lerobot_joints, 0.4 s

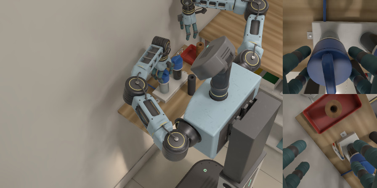R joints 116 71 -109 100 -81 94 61, 460 -375 1070, -1 0 -100, -83 56 1, 65, tips 19 -41 131, 19 41 131, -19 41 131, -19 -40 131. L joints 97 -12 -103 65 -78 80 -14, 435 -134 982, -1 0 -100, 0 -100 0, 52, tips 18 34 131, 19 -35 131, -19 -34 131, -19 34 131. Torso joints 738. Base. Camera -308 690 2407, 43 -38 -82, -76 -65 -10
{"right_j1.pos": 115.8, "right_j2.pos": 71.3, "right_j3.pos": -109.2, "right_j4.pos": 99.8, "right_j5.pos": -81.1, "right_j6.pos": 94.1, "right_j7.pos": 61.3, "right_grip.pos": 59, "right_thumb_x.pos": 19.1, "right_thumb_y.pos": -40.8, "right_thumb_z.pos": 130.7, "right_index_x.pos": 18.6, "right_index_y.pos": 40.9, "right_index_z.pos": 131.2, "right_middle_x.pos": -18.6, "right_middle_y.pos": 40.5, "right_middle_z.pos": 131.1, "right_ring_x.pos": -18.6, "right_ring_y.pos": -40.3, "right_ring_z.pos": 131.1, "left_j1.pos": 96.8, "left_j2.pos": -12.0, "left_j3.pos": -102.9, "left_j4.pos": 65.3, "left_j5.pos": -77.6, "left_j6.pos": 79.7, "left_j7.pos": -14.4, "left_grip.pos": 46, "left_thumb_x.pos": 18.2, "left_thumb_y.pos": 33.6, "left_thumb_z.pos": 131.1, "left_index_x.pos": 18.6, "left_index_y.pos": -34.5, "left_index_z.pos": 131.1, "left_middle_x.pos": -18.6, "left_middle_y.pos": -34.3, "left_middle_z.pos": 131.3, "left_ring_x.pos": -18.6, "left_ring_y.pos": 34.0, "left_ring_z.pos": 130.9, "t1.pos": 738.4, "forward.pos": 0.0, "left.pos": 0.0, "turn_left.pos": 0.0}

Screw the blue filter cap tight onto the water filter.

{"right_j1.pos": 115.7, "right_j2.pos": 71.3, "right_j3.pos": -109.2, "right_j4.pos": 99.7, "right_j5.pos": -81.1, "right_j6.pos": 94.0, "right_j7.pos": 61.3, "right_grip.pos": 59, "right_thumb_x.pos": 19.1, "right_thumb_y.pos": -40.7, "right_thumb_z.pos": 130.7, "right_index_x.pos": 18.6, "right_index_y.pos": 40.9, "right_index_z.pos": 130.5, "right_middle_x.pos": -18.6, "right_middle_y.pos": 40.9, "right_middle_z.pos": 131.1, "right_ring_x.pos": -18.6, "right_ring_y.pos": -40.6, "right_ring_z.pos": 131.1, "left_j1.pos": 96.2, "left_j2.pos": -11.9, "left_j3.pos": -103.3, "left_j4.pos": 65.6, "left_j5.pos": -78.4, "left_j6.pos": 79.0, "left_j7.pos": -16.4, "left_grip.pos": 27, "left_thumb_x.pos": 18.2, "left_thumb_y.pos": 30.0, "left_thumb_z.pos": 131.1, "left_index_x.pos": 18.6, "left_index_y.pos": -31.1, "left_index_z.pos": 131.1, "left_middle_x.pos": -18.6, "left_middle_y.pos": -30.8, "left_middle_z.pos": 131.3, "left_ring_x.pos": -18.6, "left_ring_y.pos": 30.5, "left_ring_z.pos": 131.0, "t1.pos": 738.3, "forward.pos": 0.0, "left.pos": 0.1, "turn_left.pos": 0.0}
